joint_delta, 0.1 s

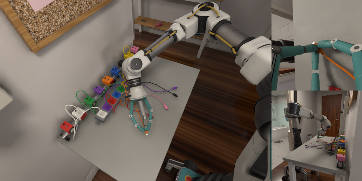R joints 98 49 -106 113 134 -65 94, 395 -55 34, -50 53 -69, 47 -50 -73, 4, tips 0 -4 196, 10 2 198, -11 3 198. Torso joints 280. Base. Camera 277 201 681, 32 -53 -79, -88 -47 -4

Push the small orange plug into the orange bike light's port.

R510497501505495497510496t500500500i489497496m511498496 B500500500
